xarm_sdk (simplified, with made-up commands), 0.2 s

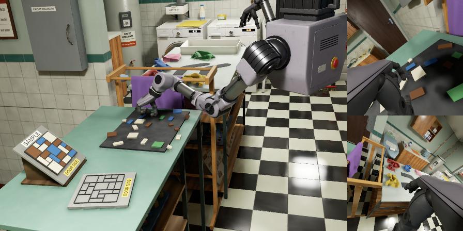R 611 -426 402, 0 0 -100, 100 0 0, 96, tips 15 -12 123, 26 105 124, 5 106 125, -16 106 122, -40 102 103. L 677 296 64, 0 1 -100, -81 -59 0, 23, tips 15 -20 108, 23 -73 109, 5 -43 75, -11 -40 66, -27 -38 60. Base. Camera -742 1270 783, 72 -58 -39, -65 -76 -7
right.set_servo_cartesian([611.1, -426.0, 401.9, 179.9, 0.0, 90.0])
right.set_gripper_position(850)
right.move_thumb(15.0, -12.0, 123.1)
right.move_index(25.9, 105.4, 124.4)
right.move_middle(5.0, 106.3, 125.3)
right.move_ring(-16.1, 106.2, 121.7)
right.move_little(-39.7, 102.0, 103.2)
left.set_servo_cartesian([677.1, 296.3, 63.6, -179.9, 0.3, -53.8])
left.set_gripper_position(202)
left.move_thumb(15.4, -20.3, 108.2)
left.move_index(23.3, -72.8, 109.4)
left.move_middle(5.0, -43.3, 74.7)
left.move_ring(-11.3, -40.2, 66.4)
left.move_little(-27.1, -37.7, 59.9)
base.move(0.0, 0.0, 0.0)

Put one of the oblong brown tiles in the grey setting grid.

right.set_servo_cartesian([611.1, -425.9, 401.8, 179.9, 0.0, 90.0])
left.set_servo_cartesian([677.5, 297.5, 59.6, -179.8, 0.2, -53.9])
left.set_gripper_position(199)
left.move_thumb(15.4, -20.2, 108.2)
left.move_index(23.3, -72.2, 109.6)
left.move_middle(5.0, -43.3, 75.0)
left.move_ring(-11.3, -40.2, 66.5)
left.move_little(-26.8, -37.8, 59.7)
